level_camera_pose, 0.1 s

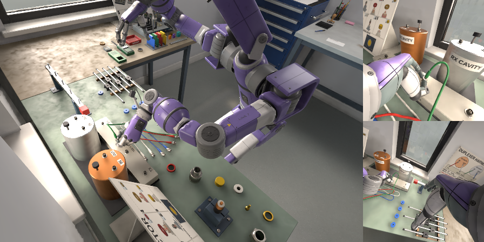R -148 406 817, 8 99 -11, -82 0 -58, 96, tips 15 -12 123, 21 106 124, 4 106 125, -13 107 122. L -186 674 498, -67 74 -7, -6 4 100, 3, tips 18 -34 107, 18 -57 108, 7 -45 62, -10 -44 55. Base. Camera 720, 8 73 68, 99 -11 0
R463601454508599489418500442096t500500500i500500500m500500500r500500500 L454669374433574493494504600003t500500500i500500500m500500500r500500500 B500500500

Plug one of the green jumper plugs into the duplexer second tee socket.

L454669375433574494494504600000t500491495i502509495
